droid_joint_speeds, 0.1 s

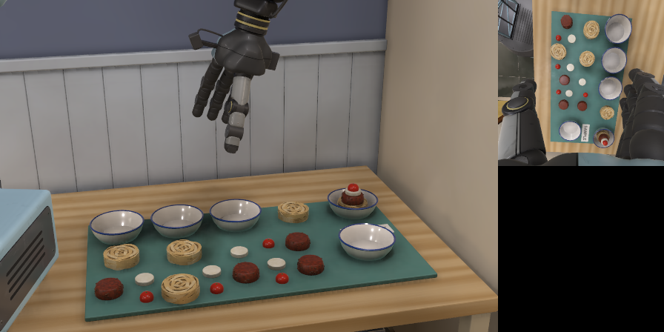R joints 28 45 6 87 10 60 -47, 727 -225 279, -9 29 -95, 95 31 0, 152, tips 0 -92 176, 30 90 178, 0 90 178, -30 90 178. Torso joints 694. Base. Camera -419 -373 665, 92 8 -38, 8 -100 -1

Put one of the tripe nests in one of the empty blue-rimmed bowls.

[0.00, -0.01, 0.00, 0.01, 0.00, 0.00, 0.00, 0.00, 0.000, 0.000, 0.000, 0.000, 0.000, 0.000, 0.000, 0.000, 0.000, 0.000, 0.000, 0.000, -0.096, 0.000, 0.000, 0.00]
